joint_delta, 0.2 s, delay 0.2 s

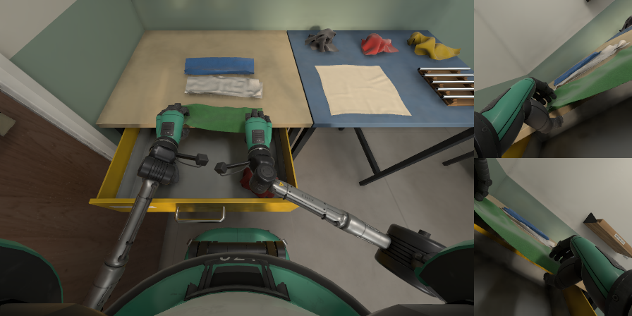R joints 24 31 -59 118 -52 -64 79, 507 -42 775, 70 1 -72, 72 0 70, 36, tips 15 22 125, 21 73 126, 4 73 126, -12 73 122, -28 74 109. L joints -8 14 -12 127 -29 -31 38, 517 172 787, 67 0 -74, -74 0 -67, 40, tips 15 -19 124, 21 -74 125, 4 -74 125, -12 -75 122, -27 -77 109. Torso joints 177. Base. Head 0 50. Camera 162 0 1201, 47 0 -88, 0 -100 0

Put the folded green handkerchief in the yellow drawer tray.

R500500501498504500499497t500500500i499498500m500496499r500500500 L561537483498588395466507t500504500i500495500m500495500r500495500l500495500
